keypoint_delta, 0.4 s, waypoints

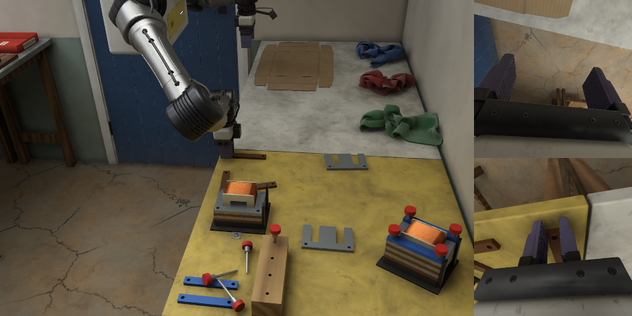R -64 777 1253, 3 100 -1, 15 0 99, 20. L 16 614 1815, 0 100 0, -13 0 -99, 94. Base. Camera 793, -2 54 84, 100 4 0

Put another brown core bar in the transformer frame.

R493427361498499518493500480 B500500500
